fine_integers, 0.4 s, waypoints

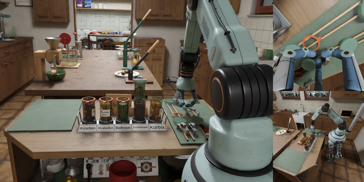R -260 -497 61, -1 -1 -100, -100 -9 1, 17, tips 0 -17 132, 14 8 132, -14 8 132. Base. Camera 407 341 465, -42 -86 -30, -90 43 3
-26018,-49736,6109,23143,-21045,72,1657,0,-1659,13236,1380,795,13224,-1418,814,13240,0,0,0

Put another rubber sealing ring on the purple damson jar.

-26033,-49819,1653,23181,-21080,2,1671,0,-1673,13241,1311,736,13210,-1388,815,13231,-4,-8,0
